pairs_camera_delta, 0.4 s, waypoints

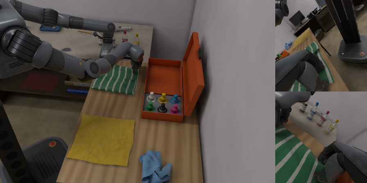R -18 -138 1651, -4 73 68, 12 -67 73, 29, tips 17 23 123, 26 69 124, 6 68 124, -13 40 67. L -211 -172 1677, -3 74 67, 11 -66 74, 30, tips 17 -22 124, 26 -70 125, 6 -68 124, -13 -40 67. Base. Camera 1027, 4 -74 -67

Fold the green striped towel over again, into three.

R: position x=-1 y=+7 z=-3 rotation rx=+0.0 ry=-0.1 rz=+0.1 grip=-12 thumb thumb_x=+0 thumb_y=+6 thumb_z=+0 index index_x=+0 index_y=-6 index_z=+0 middle middle_x=+0 middle_y=-8 middle_z=+0 ring ring_x=+0 ring_y=+0 ring_z=+0 | L: position x=-1 y=+5 z=-3 rotation rx=+0.0 ry=-0.1 rz=+0.0 grip=-14 thumb thumb_x=+0 thumb_y=-7 thumb_z=+0 index index_x=+0 index_y=+8 index_z=+0 middle middle_x=+0 middle_y=+8 middle_z=+0 ring ring_x=+0 ring_y=+0 ring_z=+0 | base forward=+0 left=+0 turn_left=+0.0
